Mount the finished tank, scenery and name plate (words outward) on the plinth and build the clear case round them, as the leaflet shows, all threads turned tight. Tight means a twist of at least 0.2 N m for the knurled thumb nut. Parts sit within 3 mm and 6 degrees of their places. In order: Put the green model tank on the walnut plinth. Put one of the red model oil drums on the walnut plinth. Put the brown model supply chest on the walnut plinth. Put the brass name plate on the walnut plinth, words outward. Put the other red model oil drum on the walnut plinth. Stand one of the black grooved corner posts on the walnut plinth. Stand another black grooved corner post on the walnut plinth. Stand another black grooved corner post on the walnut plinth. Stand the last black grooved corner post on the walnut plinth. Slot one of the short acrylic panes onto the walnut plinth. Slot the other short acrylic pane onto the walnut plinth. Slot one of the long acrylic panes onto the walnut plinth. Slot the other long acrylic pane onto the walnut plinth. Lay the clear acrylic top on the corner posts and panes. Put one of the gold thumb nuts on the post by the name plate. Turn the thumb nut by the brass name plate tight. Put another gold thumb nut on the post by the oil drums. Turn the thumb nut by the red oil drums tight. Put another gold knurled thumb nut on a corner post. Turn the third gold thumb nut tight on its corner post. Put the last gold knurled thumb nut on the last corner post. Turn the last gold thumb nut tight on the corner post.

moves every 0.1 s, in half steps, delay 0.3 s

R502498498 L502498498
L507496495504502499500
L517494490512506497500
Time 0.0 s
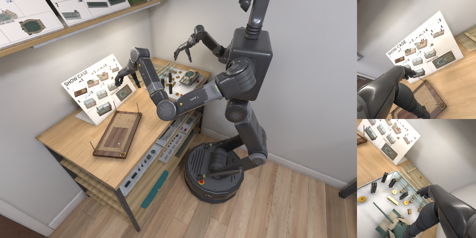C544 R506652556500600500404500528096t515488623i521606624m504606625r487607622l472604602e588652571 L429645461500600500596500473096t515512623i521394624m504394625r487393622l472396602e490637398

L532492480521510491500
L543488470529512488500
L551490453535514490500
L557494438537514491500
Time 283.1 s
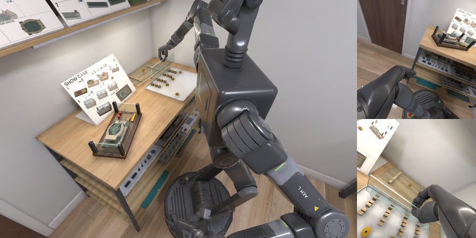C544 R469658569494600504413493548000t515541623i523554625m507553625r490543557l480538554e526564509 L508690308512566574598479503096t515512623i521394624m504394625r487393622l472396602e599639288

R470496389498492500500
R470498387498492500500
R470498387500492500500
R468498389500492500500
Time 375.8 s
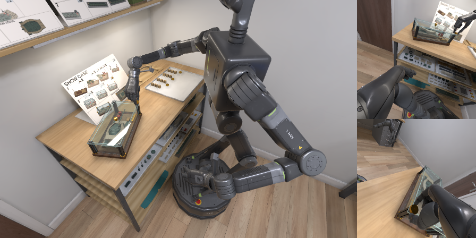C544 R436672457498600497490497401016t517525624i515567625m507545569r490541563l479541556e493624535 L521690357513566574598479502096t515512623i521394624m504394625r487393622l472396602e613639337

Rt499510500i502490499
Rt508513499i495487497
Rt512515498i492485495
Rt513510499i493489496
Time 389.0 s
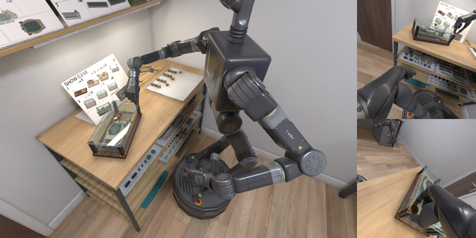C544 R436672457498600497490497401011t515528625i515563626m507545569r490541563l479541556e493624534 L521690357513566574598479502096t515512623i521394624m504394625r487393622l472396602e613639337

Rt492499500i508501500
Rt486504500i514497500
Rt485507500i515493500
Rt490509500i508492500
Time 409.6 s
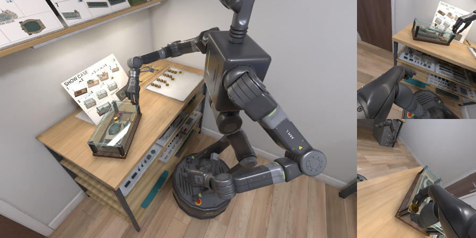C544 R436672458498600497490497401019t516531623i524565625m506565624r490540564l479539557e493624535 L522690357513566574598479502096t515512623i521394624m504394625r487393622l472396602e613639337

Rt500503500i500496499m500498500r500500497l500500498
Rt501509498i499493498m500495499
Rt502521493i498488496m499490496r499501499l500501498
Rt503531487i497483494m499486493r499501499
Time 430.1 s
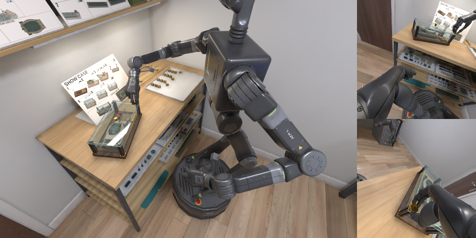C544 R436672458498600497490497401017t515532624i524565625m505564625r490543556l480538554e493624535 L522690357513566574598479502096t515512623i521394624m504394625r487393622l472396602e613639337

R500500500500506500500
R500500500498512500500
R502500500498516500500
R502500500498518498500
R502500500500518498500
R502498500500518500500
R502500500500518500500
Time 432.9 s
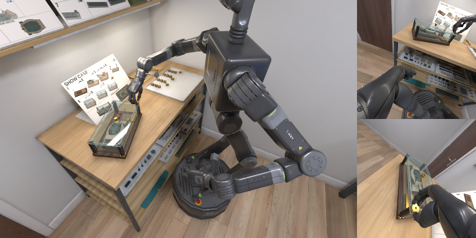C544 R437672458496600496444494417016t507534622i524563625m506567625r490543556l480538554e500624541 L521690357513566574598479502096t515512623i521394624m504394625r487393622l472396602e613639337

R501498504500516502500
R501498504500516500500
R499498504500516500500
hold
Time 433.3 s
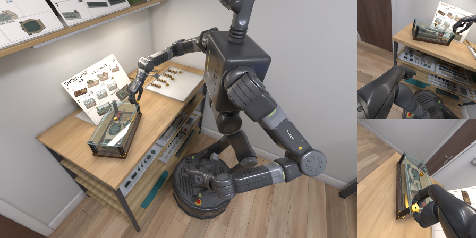C544 R437672458495600496438494422015t506534622i524563625m506567626r490543556l480538554e501624541 L521690357513566574598479502096t515512623i521394624m504394625r487393622l472396602e613639337

hold
hold
R499498504500508500500
R499498504500514500500
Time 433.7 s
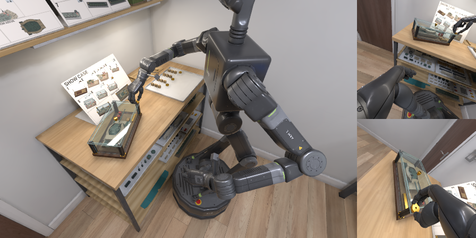C544 R437672458494600496432493427015t506535622i524563625m506567626r490543556l480538554e502625541 L521690357513566574598479502096t515512623i521394624m504394625r487393622l472396602e613639337

R499498504500516500500
R499498504500514500500
R499498504500510500500
hold
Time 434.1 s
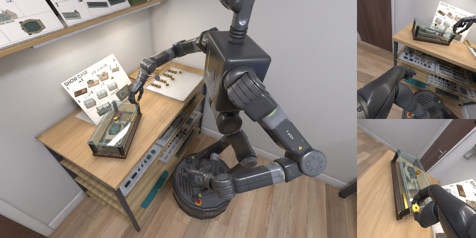C544 R437672458494600496429493430015t505535622i524563625m506567626r490543556l480538554e502626541 L521690357513566574598479502096t515512623i521394624m504394625r487393622l472396602e613639337

hold
R499498504502508500500
R499498504502514500500
R499498504502516500500
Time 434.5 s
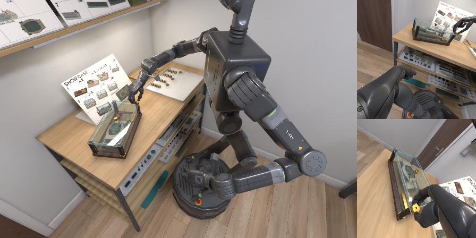C544 R437672458494600496426493434015t505535622i524562624m506567626r490543556l480538554e502627541 L521690357513566574598479502096t515512623i521394624m504394625r487393622l472396602e613639337

R499498504500516500500
hold
hold
hold
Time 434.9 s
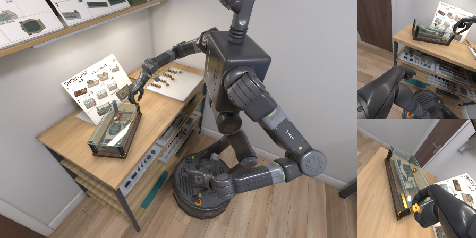C544 R437672457493600497421493439014t505535622i524562624m506568626r490543556l480538554e502628540 L521690357513566574598479502096t515512623i521394624m504394625r487393622l472396602e613639337

R499498504502508500500
R499498504502514500500
R499498504502516500500
R499498504500516500500
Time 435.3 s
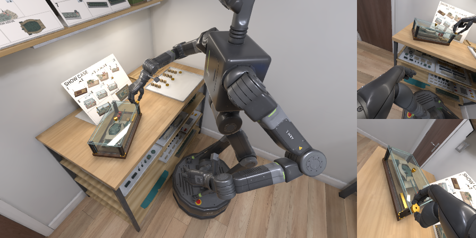C544 R437672457493600497419493442014t504535622i524562624m506568626r490543556l480538554e503628540 L521690357513566574598479502096t515512623i521394624m504394625r487393622l472396602e613639337

hold
hold
R499498506502504500500
hold
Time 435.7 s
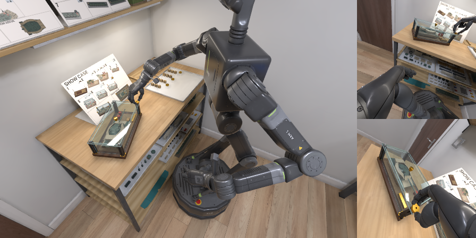C544 R437672457493600497414492449014t504535622i524562624m506567626r490543556l480538554e503630538 L521690357513566574598479502096t515512623i521394624m504394625r487393622l472396602e613639337

hold
hold
Rt508515496i498493498m500490497l500500501
Rt499500500i500499500m500499500l500500501
Rt500499500i500501500m500501500l501500500
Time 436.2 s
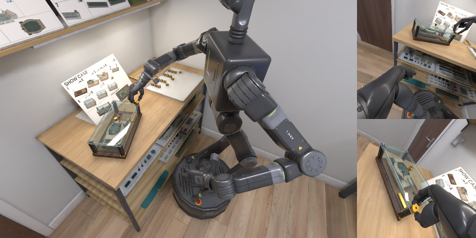C544 R437672457493600498414493450014t504536622i524562624m506567626r490543556l480538554e503631538 L521690357513566574598479502096t515512623i521394624m504394625r487393622l472396602e613639337

Rt501498500i500501500m500501500l500500499
Rt501498500i499502499m500501499
Rt501497500i499502499m500501499
Rt504490501i499507500m499505499r500498504l501500502
Rt507489502i499508500m499505499r500499503l501500502
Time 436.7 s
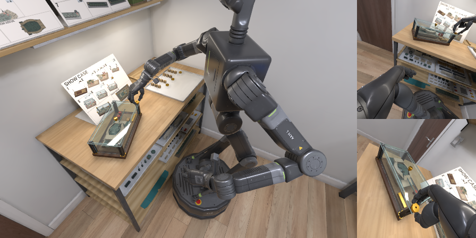C544 R437672458493600498413493451020t504533622i525566625m507571627r490543556l479538554e503630538 L522690357513566574598479502096t515512623i521394624m504394625r487393622l472396602e613639337

Rt508491502i499508500m500503499r500498507l500501504
Rt507496502i499502501m500499500r500500504l500500503
Ri500498501m500497500r500499503l500500503
Rm500497500r500500502
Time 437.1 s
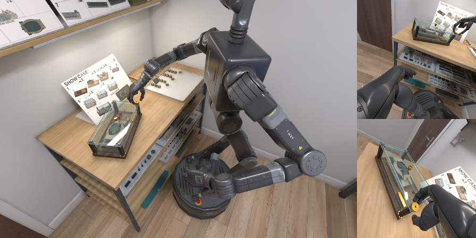C544 R437672458493600498413493451037t510523623i524574625m506576625r490542559l479538556e503630538 L522690357513566574598479502096t515512623i521394624m504394625r487393622l472396602e613639337

Rt501500500l500501501
Rr500500502l500501501
R498498498r500500502
R498494498
R498490500
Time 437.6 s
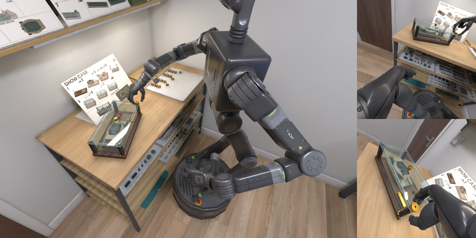C544 R437672458493600498413493451036t514522625i524572626m506573625r490541564l479539559e503630538 L522690357513566574598479502096t515512623i521394624m504394625r487393622l472396602e613639337

R498490500r500499501
R498492500
hold
hold
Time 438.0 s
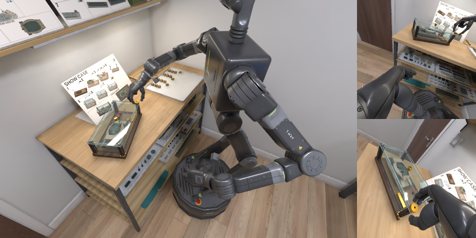C544 R437671458493600498413493451036t514522624i524572626m506573625r490541565l479539560e502630538 L522690357513566574598479502096t515512623i521394624m504394625r487393622l472396602e613639337

hold
R500484500
R500472500
R498474500
hold
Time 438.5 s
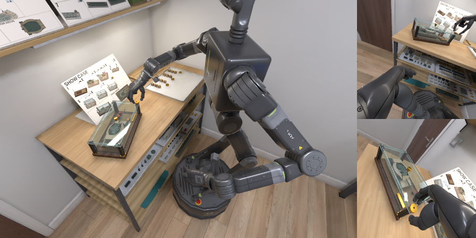C544 R437670458493600498413493451036t514522624i524572626m506573625r490540566l479539560e502630538 L522690357513566574598479502096t515512623i521394624m504394625r487393622l472396602e613639337

hold
hold
hold
Rt500496501i499505501m500496498
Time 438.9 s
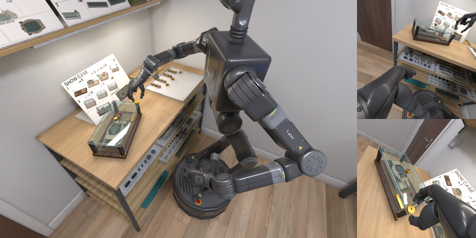C544 R437666458493600498413493451036t514522624i524572626m506573625r490540566l479539560e501628539 L522690357513566574598479502096t515512623i521394624m504394625r487393622l472396602e613639337

Rt500486502i497516502m499483487
Rt500475500i494525500m499472467
Rt501472498i494524498m500477459
Rt501479497i494518496m501489465
Rm501497485
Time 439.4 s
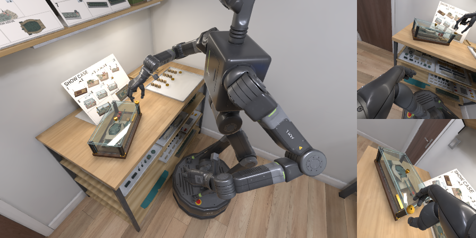C544 R437666458493600498413493451047t514509626i521588628m505554610r490540566l479539560e501628539 L522690357513566574598479502096t515512623i521394624m504394625r487393622l472396602e613639337

Rm501499494
Rm500500497
R498498502500498500500t500506501i500497501
R503488510500496500500t500512501i500492502m500501498
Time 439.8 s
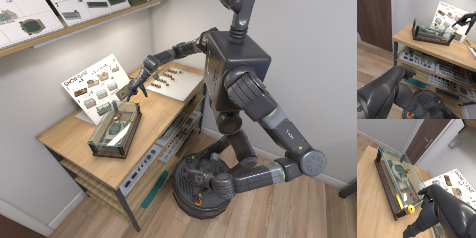C544 R437666458493600498413493451071t515488623i515606624m506543578r490540566l479539560e501628539 L522690357513566574598479502096t515512623i521394624m504394625r487393622l472396602e613639337

R509476525500492500500t500515501i500489502
R523480558500484498500t500513500i500488501
R537492586500474498500t500512500i500489500
R545500603500470498500t500513500i500490500
R545500603500470498500t500515500i500490500
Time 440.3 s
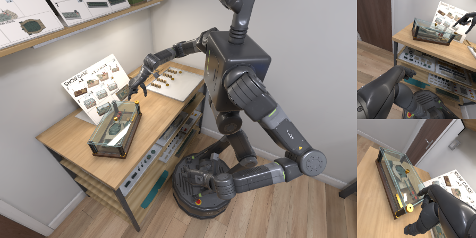C544 R438664460493600498415493449056t516499624i515598626m506544574r490540566l479539560e503626541 L522690357513566574598479502096t515512623i521394624m504394625r487393622l472396602e613639337

R543500603500470498500i500490500
R543500601500468498500t500502500i500490500
R543500599500468498500t500501500i500495500
R543500601502470498500t500501500i500494500
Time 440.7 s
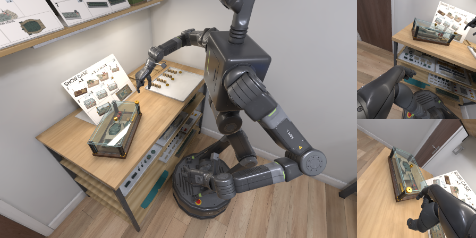C544 R448663481494600497428494431030t515518624i515583626m506544574r490540566l479539560e522604558 L522690357513566574598479502096t515512623i521394624m504394625r487393622l472396602e613639337

R541500604502470498500t500507499i501491499m500500499r500500499l500500499
R543498603502468498500t500501500i500497500m499500500r499500500l501500500
R543498599500468498500m500500501
R543498597500468498500t499498500m500500501r500500501
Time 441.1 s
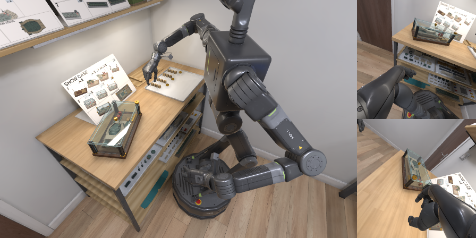C544 R456663499496600496442495419025t515520624i515575626m506544574r490540566l479539560e531590561 L522690357513566574598479502096t515512623i521394624m504394625r487393622l472396602e613639337

R545500599500468498500
R545500601502468498500
R545504599502468498500
R540516594502470498500
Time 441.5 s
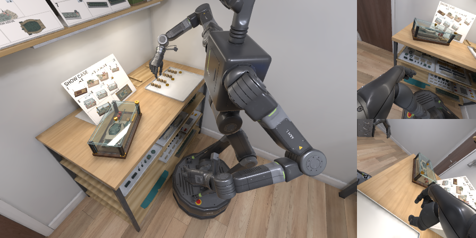C544 R465663520497600496460496409021t515521624i516572626m506544575r490540566l479539559e538579561 L522690357513566574598479502096t515512623i521394624m504394625r487393622l472396602e613639337

R528550565500478498500
R514584534502488498500
R505608511502494498500
R500608502
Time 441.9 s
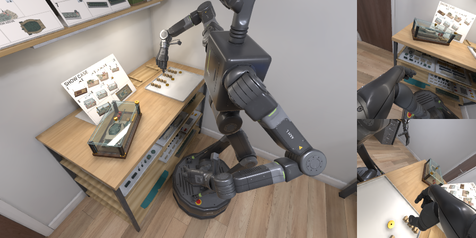C544 R474664541499600496480496402021t515521624i515572626m506544575r490540566l479539560e540577561 L522690357513566574598479502096t515512623i521394624m504394625r487393622l472396602e613639337

R500590498
R500564498
R498534498
hold
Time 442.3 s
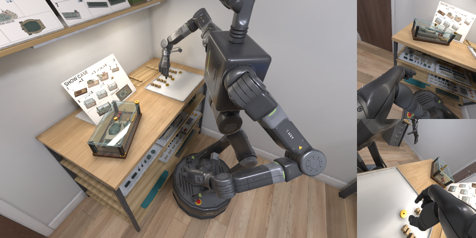C544 R476683546500600496486496401021t515521624i515572626m506544575r490540566l479539560e534588562 L521690357513566574598479502096t515512623i521394624m504394625r487393622l472396602e613639337

hold
hold
hold
hold
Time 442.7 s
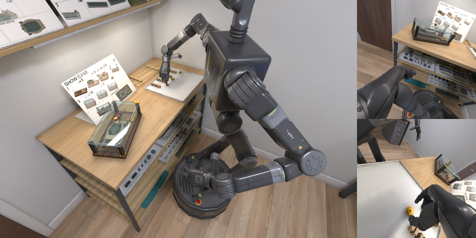C544 R476692546500600496486496401021t515521624i515572626m506544575r490540566l479539560e531593561 L522690357513566574598479502096t515512623i521394624m504394625r487393622l472396602e613639337

hold
R498496496
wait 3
R498514498
R498530498
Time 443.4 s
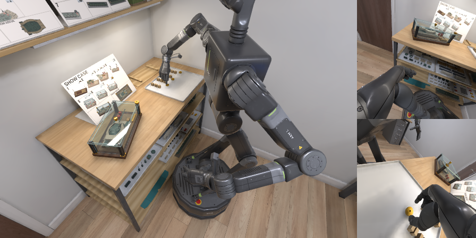C544 R476692545500600497486497401021t515521624i515572626m506544575r490540566l479539560e531593561 L522690357513566574598479502096t515512623i521394624m504394625r487393622l472396602e613639337

R499536496
R498528498
R500516498
R500506498
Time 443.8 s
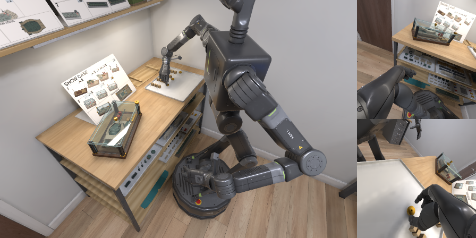C544 R476696545500600496486496401021t515521624i515572626m506544575r490540566l479539560e530595561 L522690357513566574598479502096t515512623i521394624m504394625r487393622l472396602e613639337

hold
hold
hold
Rt500505500i499494499
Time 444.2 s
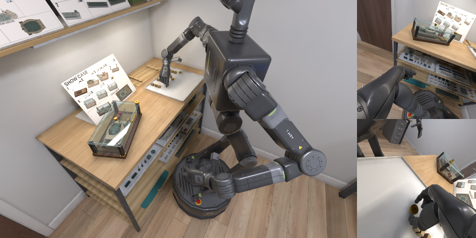C544 R476699545500600497486497401021t515521624i515572626m506544575r490540566l479539560e529598560 L522690357513566574598479502096t515512623i521394624m504394625r487393622l472396602e613639337

hold
Ri500494500
Rt500504500i500495500
Ri500495500
R498498498t500501500i500494500
Rt501504499i501494498m500500499r500500499
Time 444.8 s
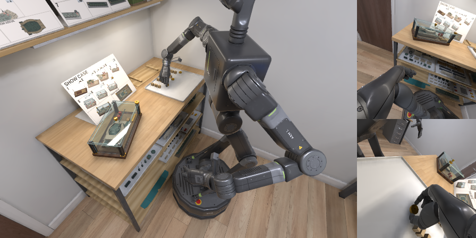C544 R476699545500600497486497401015t515525624i515567625m506544574r490540566l479539560e529598560 L522690357513566574598479502096t515512623i521394624m504394625r487393622l472396602e613639337

Rt501511497i502488496m500500497r500500497l500500498
Rt502518495i503484494l500500497
Ri502486495m500500497r500500497
Rt501518495i502485495m500500497r500500497l501500497
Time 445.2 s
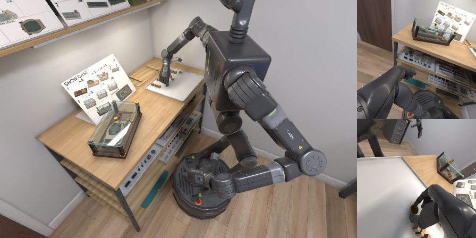C544 R476699545500600497486497401012t515526624i515563625m506544574r490540566l479539560e529598560 L522690357513566574598479502096t515512623i521394624m504394625r487393622l472396602e613639337

Rm500500497r500500497
Rm500500497r500500497l501501498
Rm500500497r500500497l500500498
hold
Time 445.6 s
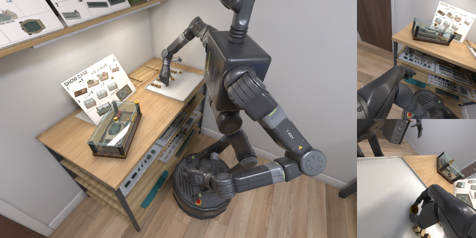C544 R476699545500600497486497401011t515527624i515562625m506544571r490540562l479539556e529598560 L522690357513566574598479502096t515512623i521394624m504394625r487393622l472396602e613639337

R498496498m500500497r500501497l500500498
R498488498
R498472498m500500497
R498438498r499501499l500501499
R498406498
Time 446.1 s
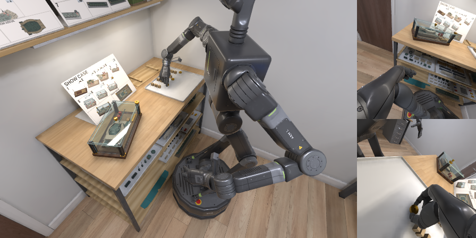C544 R476699545500600497486497401011t515527624i515563625m507544566r491540558l479540553e529598561 L522690357513566574598479502096t515512623i521394624m504394625r487393622l472396602e613639337

R498388498m500501499r499501499l500501499
R498386496
R493388493
R484394484t502517495r500502499l500501499
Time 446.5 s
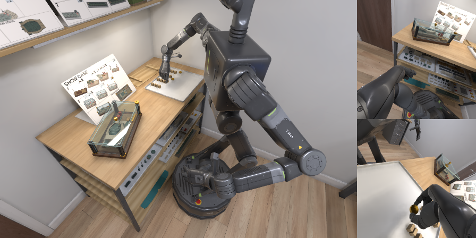C544 R476685545499600497486497401011t515527624i515563625m507544564r490541557l479541552e534587562 L522690357513566574598479502096t515512623i521394624m504394625r487393622l472396602e613639337

R462426458
R439462433
R425486419498498500500
R421494415
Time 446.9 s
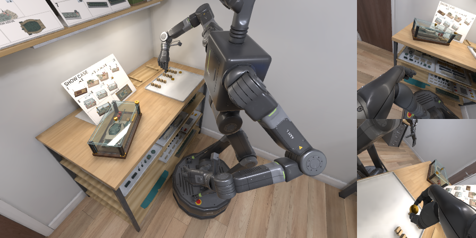C544 R475666544499600497486497401011t515527624i515563625m507545563r490542556l478541551e539579561 L522690357513566574598479502096t515512623i521394624m504394625r487393622l472396602e613639337

R421498415500498502500
R421498415
R423498417e433566480
R423498415500498500500
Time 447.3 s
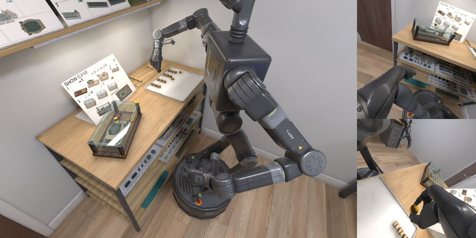C544 R462661530500600496487496401011t515527624i515563625m507545563r490543555l478542550e533588561 L521690357513566574598479502096t515512623i521394624m504394625r487393622l472396602e613639337

R423498415
R423498415500498502500
R423498415
R423498415500498502500
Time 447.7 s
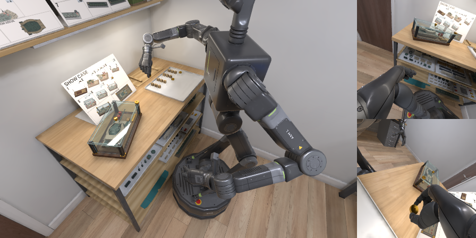C544 R447661513499600496488496401011t515527624i515563625m507545563r490543555l478542550e519602557 L522690357513566574598479502096t515512623i521394624m504394625r487393622l472396602e613639337

R423498417
R421498415500498502500
R421498415
R423500415500498502500e424506423
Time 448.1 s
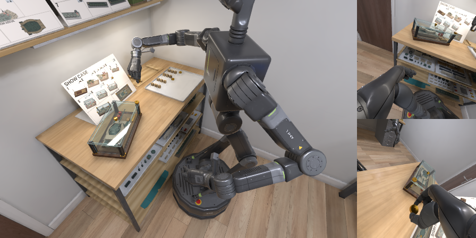C544 R431661496499600496489496401011t515527624i515563625m507545563r490543555l478542550e503612548 L522690357513566574598479502096t515512623i521394624m504394625r487393622l472396602e613639337

R423498415
R423500417500498502500
R425504419
R432514426500498502500
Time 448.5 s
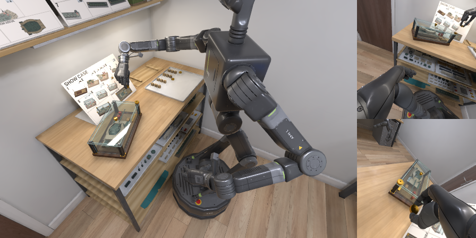C544 R414661477499600496491496401011t515527624i515563625m507545563r490543555l478542550e483615528 L521690357513566574598479502096t515512623i521394624m504394625r487393622l472396602e613639337

R456530451
R479542478
R496532499
hold
